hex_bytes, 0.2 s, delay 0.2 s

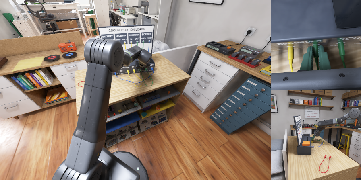R 43 490 746, -10 80 59, 99 0 17, 11. Base. Head -60 45. Camera 540, 0 71 71, 100 0 0

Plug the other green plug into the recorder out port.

800800800800800800B1F800800800800800
